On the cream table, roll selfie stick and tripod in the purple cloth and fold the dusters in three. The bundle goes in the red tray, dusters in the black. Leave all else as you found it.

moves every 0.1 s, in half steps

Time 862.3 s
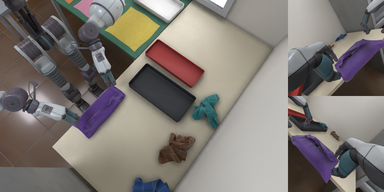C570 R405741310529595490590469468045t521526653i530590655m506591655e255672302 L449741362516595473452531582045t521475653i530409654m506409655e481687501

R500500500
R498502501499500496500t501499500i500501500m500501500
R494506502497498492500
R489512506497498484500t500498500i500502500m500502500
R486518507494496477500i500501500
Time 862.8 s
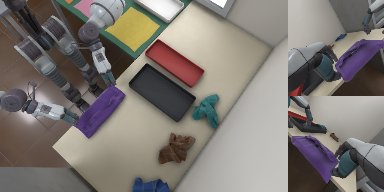C570 R404742310536593488587462470047t521524653i530592655m505592655e252673306 L449741361516595473452531582045t521475653i530409654m506409655e481687501

R480524509493496473500t500498500i500502500m500502500
R478526510490496472500
R478524510490496472500t500498500i500502500m500502500e469550670
R480524509493496473500e483552674
R481524507493496475500
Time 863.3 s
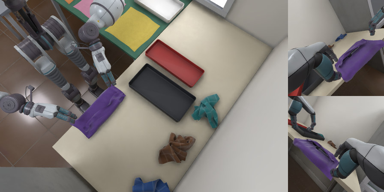C570 R400747312557580484577441477052t521522653i530594655m505595655e242683342 L448741362516595473452531582045t521475653i530409654m506409655e481687501

R481526507493496475500t500498501i500501500m500501500
R481526507491496475500e537554671
R485526505492496477500t500498500i500502500m500501500
R492526501495498480500
R499528498
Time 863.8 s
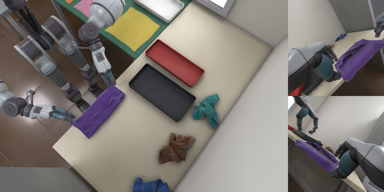C570 R397753313571568481566427483056t521520653i530596655m505596655e251695380 L449741362516595473452531582045t521475653i530409654m506409655e481687501

R505530496499500496500
R506532494
R506532494
R504526494
R505518496
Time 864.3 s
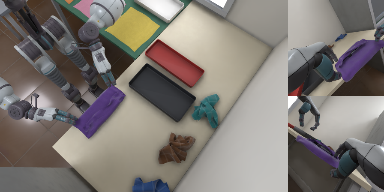C570 R398761312572566481564425483056t521520653i530596655m505596655e256700383 L449741362516595473452531582045t521475653i530409654m506409655e481688501

R502512499
R502504499
hold
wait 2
R503500497
R508500493
